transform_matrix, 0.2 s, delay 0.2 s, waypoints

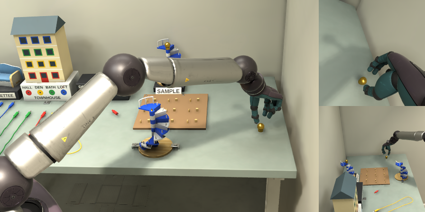R 829 -51 856, 0 1 -100, 100 2 0, 34, tips 15 23 125, 24 71 126, 6 72 125, -10 40 66, -21 39 59. Base. Camera -50 -759 1549, 50 71 -50, 79 -61 -8
matrix: -0.023 1.000 -0.002 0.829 1.000 0.023 0.006 -0.051 0.006 -0.002 -1.000 0.856; gripper: 0.034; thumb: 0.015 0.023 0.125; index: 0.024 0.071 0.126; middle: 0.006 0.072 0.125; ring: -0.010 0.040 0.066; little: -0.021 0.039 0.059
base: 0.000 0.000 0.000

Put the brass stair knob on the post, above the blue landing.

matrix: -0.026 1.000 -0.002 0.829 1.000 0.026 0.003 -0.050 0.003 -0.002 -1.000 0.854; thumb: 0.015 0.023 0.124; index: 0.024 0.070 0.125; ring: -0.010 0.040 0.065
